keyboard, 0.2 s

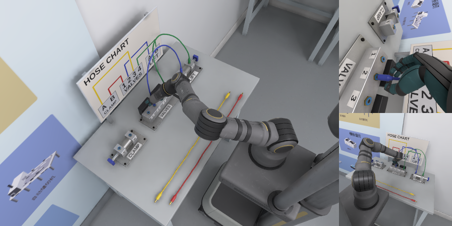R -146 1049 686, -26 86 43, -86 0 -51, 24, tips 12 21 105, 20 58 105, 5 58 105. Base. Camera 1152, -6 86 50, 100 7 0

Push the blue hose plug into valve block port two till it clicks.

> s1 x7 thumb 1 3 -1 index 0 -1 0 middle 0 -1 0
